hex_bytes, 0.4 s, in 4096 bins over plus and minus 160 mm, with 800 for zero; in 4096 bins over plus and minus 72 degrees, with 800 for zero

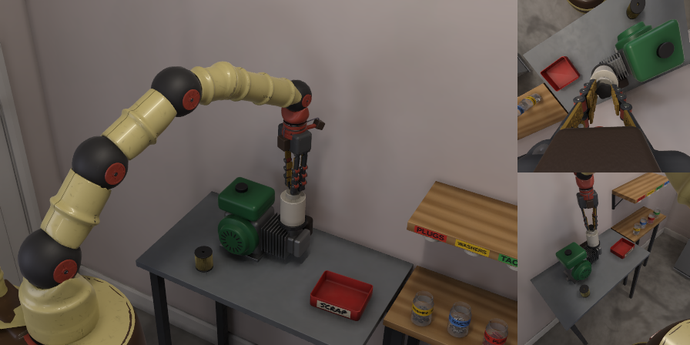R 86 1186 1654, -1 100 0, -56 0 83, 29. Camera 1483, -1 57 82, 100 1 0

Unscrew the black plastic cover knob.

7FF806801800800800B18
